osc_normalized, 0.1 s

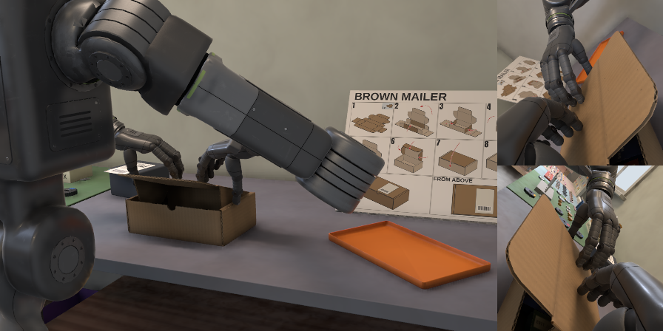R 438 -77 103, 15 31 -94, 15 93 33, 80, tips 14 -1 125, 21 93 126, 4 94 125, -13 95 122, -28 96 107. L 433 75 104, 16 -31 -94, -19 92 -34, 71, tips 16 -6 125, 20 -92 125, 4 -92 125, -13 -87 122, -27 -85 110. Base. Camera -586 -718 427, 85 47 -22, 48 -88 -4

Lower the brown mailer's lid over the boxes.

[0.000, 0.000, 0.000, 0.000, 0.000, 0.000, -0.71, 0.006, 0.008, 0.005, 0.000, 0.000, 0.000, 0.000, 0.000, 0.000, 0.000, 0.000, 0.000, 0.000, 0.000, 0.000, 0.000, 0.000, 0.000, 0.000, 0.000, 0.000, -0.58, 0.000, 0.000, 0.000, 0.000, 0.000, 0.000, 0.000, 0.000, 0.000, 0.000, 0.000, 0.000, 0.000, 0.000, 0.000, 0.000, 0.000, 0.000]
